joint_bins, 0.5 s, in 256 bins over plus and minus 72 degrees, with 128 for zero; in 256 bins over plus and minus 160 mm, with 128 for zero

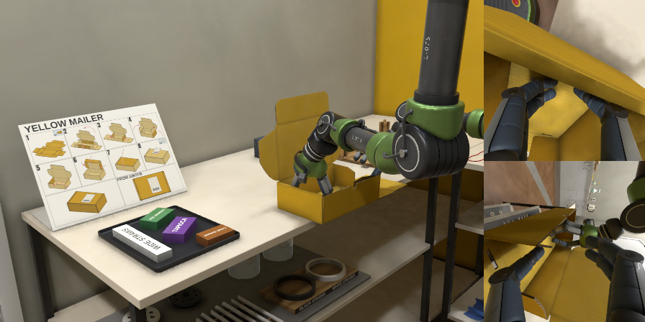R joints 9 -9 97 36 -83 -100, 430 -77 891, 13 96 -26, -13 27 95, 62, tips 0 -40 146, 12 39 146, -12 39 147. L joints -24 -3 95 -26 -57 -126, 488 67 820, 7 -14 -99, 94 33 2, 25, tips 0 23 146, 12 -18 145, -12 -20 147. Torso joints 703. Base. Camera -307 1022 1306, 72 -64 -28, -67 -74 -5

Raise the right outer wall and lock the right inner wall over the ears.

170 124 119 135 114 94 127 128 127 127 128 128 128 128 128 128 128 128 128 128 128 128 104 128 127 128 128 128 128 128 128 128 128 128 128 128
